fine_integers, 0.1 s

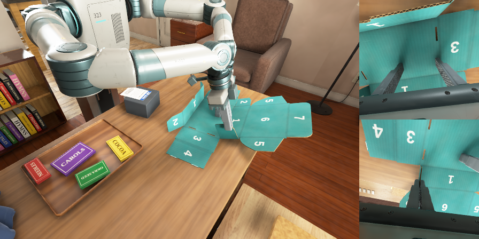R 765 -135 82, 31 9 -95, -7 99 8, 3. L 689 39 16, 13 0 -99, -2 100 0, 90. Base. Camera 839 -640 522, -36 67 -66, 87 49 2
76450,-13491,8176,-746,28182,1226,274,68893,3899,1613,-284,30154,15,8968,0,0,0

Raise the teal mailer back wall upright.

73232,-13545,8115,-557,26352,1183,408,69145,4091,-7,-534,30045,64,9000,-18,13,1
